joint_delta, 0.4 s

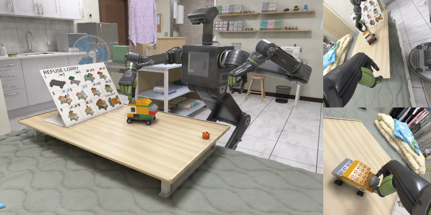R joints 81 23 -72 84 67 -71 24, 574 -21 232, -3 -1 -100, 82 58 -3, 15, tips 15 25 124, 15 65 125, 7 45 62, -10 43 56, -22 42 50. L joints 116 116 -89 133 117 -83 -27, 240 356 285, -1 0 -100, -64 76 0, 8, tips 15 -30 124, 15 -63 126, 6 -44 75, -10 -40 66, -22 -39 59. Torso joints 302. Base. Camera 1209 924 529, -63 -72 -29, -75 66 0

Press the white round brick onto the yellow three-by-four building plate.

R492502497503495505501485t501522493i503479493m500500500r500500500l500500500 L500499500500500500500501t500500500i500499500m500500500r500500500l500500499 B500500500
